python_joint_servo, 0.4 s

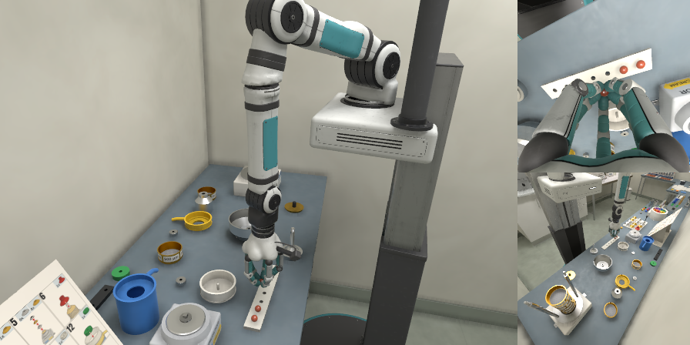R joints -59 65 117 -8 -2 43, 244 314 82, 0 0 -100, 91 41 0, 12, tips 0 -13 147, 14 -4 148, 8 12 148, -9 11 147, -12 -4 146. Torso joints 918. Base. Camera -40 1046 749, 34 -85 -41, -92 -38 1
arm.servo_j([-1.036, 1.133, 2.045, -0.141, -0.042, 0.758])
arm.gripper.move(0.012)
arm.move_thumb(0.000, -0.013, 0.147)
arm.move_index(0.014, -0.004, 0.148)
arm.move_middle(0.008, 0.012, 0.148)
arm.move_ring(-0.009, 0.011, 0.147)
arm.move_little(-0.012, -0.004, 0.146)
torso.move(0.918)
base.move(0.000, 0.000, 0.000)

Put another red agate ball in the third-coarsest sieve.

arm.servo_j([-0.886, 0.899, 2.287, -0.033, -0.045, 0.528])
arm.gripper.move(0.000)
arm.move_thumb(0.000, -0.008, 0.145)
arm.move_index(0.005, -0.001, 0.143)
arm.move_middle(0.004, 0.005, 0.143)
arm.move_ring(-0.004, 0.006, 0.143)
arm.move_little(-0.007, -0.002, 0.144)
